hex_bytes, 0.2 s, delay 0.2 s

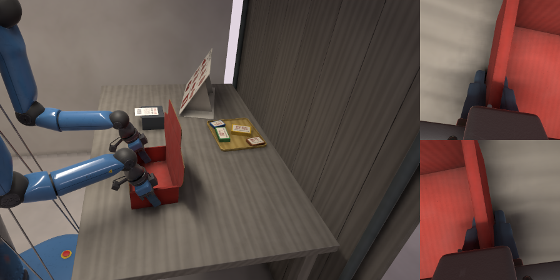R -132 819 802, 40 91 11, 29 -1 -96, 14. L -207 817 1046, 42 90 13, 29 1 -96, 14. Base. Camera 843, 4 56 83, 100 -8 0

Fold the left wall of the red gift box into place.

800800800800800800E177FB815807800800800DF6800800800
